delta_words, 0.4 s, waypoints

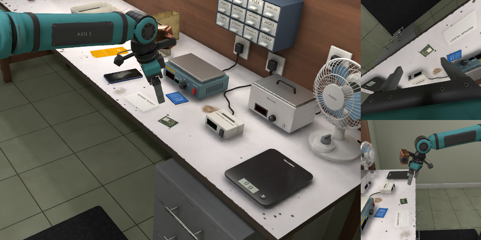R -36 661 1154, 24 96 13, -31 -5 95, 98. Camera 816, 3 56 83, 100 -6 0

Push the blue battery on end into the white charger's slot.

R right 57 down 68 away 171 ccw 11 tipright 8
